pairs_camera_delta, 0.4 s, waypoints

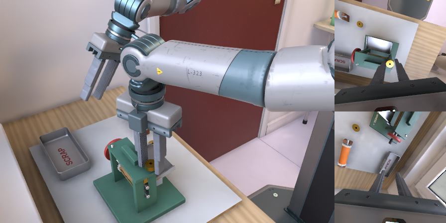R -201 -46 850, -46 82 35, -49 10 -87, 40. L -36 117 711, 1 82 57, 84 31 -45, 33. Base. Camera 1428, -1 -82 -58

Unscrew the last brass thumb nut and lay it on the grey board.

R: position x=+0 y=+0 z=+0 rotation rx=-0.1 ry=+0.0 rz=+0.1 | L: position x=-1 y=-1 z=+0 rotation rx=+0.7 ry=+48.9 rz=+34.2 | base forward=+0 left=+0 turn_left=+0.0
